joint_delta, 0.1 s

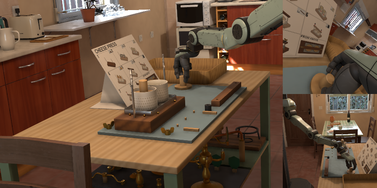R joints 43 56 32 -7 -43 11, 701 -585 66, 9 -11 -99, 63 -76 14, 45, tips 19 24 148, 30 88 150, 8 88 149, -13 48 80. Torso joints 608. Base. Camera 87 1520 574, 36 -90 -25, -93 -35 -8

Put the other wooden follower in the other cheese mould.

R500500501500499500491t500505500i500495500m500496500r500500500 B500500500
